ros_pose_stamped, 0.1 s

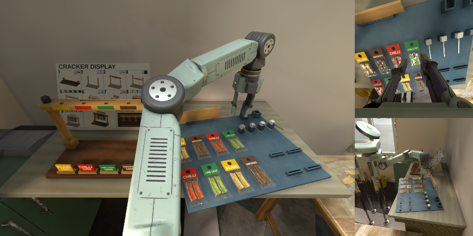R 636 -441 156, -1 1 -100, -34 -94 -1, 32. Base. Head -20 36. Camera 238 -30 493, 76 -28 -59, -34 -94 0
pose: {position: {x: 0.6357, y: -0.4410, z: 0.1561}, orientation: {x: -0.985, y: 0.171, z: 0.004, w: 0.003}}
gripper: {position: 0.0320}
base: {forward: 0.0000, left: 0.0000, turn_left: 0.000}
head: {pan: -0.349, tilt: 0.628}

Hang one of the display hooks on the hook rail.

pose: {position: {x: 0.6463, y: -0.4821, z: 0.1361}, orientation: {x: -0.995, y: 0.097, z: 0.000, w: 0.002}}
base: {forward: 0.0001, left: 0.0001, turn_left: 0.000}
head: {pan: -0.352, tilt: 0.628}
